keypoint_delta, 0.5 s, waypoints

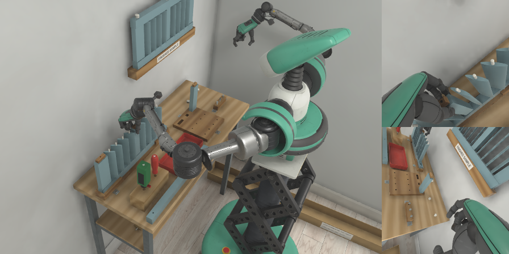R 331 974 1717, 0 100 1, -96 0 -27, 41, tips 16 9 116, 15 85 118, 6 43 74, -9 40 66, -21 39 59. L -182 1092 1158, 10 100 -2, 80 -9 -60, 15, tips 16 -30 127, 23 -62 124, 2 -60 123, -10 -40 67, -22 -39 60. Base. Camera 1291, 4 68 74, 100 -6 0

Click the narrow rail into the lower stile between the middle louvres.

R501500500495501499504501501t500501500m500500500r500500500l500500500 L501498500521497484477501516t498517497i499489499m500489498r500500500l500500500 B500500500
